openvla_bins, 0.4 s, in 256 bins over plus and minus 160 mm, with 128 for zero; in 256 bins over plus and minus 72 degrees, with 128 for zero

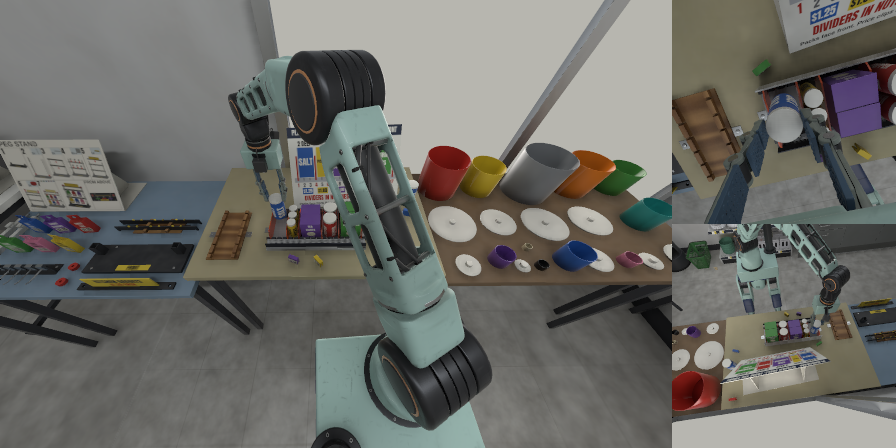R -203 -97 740, 1 63 78, 100 -1 0, 45. Base. Camera 1476, 0 -62 -78

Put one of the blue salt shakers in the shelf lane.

128 150 155 127 128 128 74 128 128 128
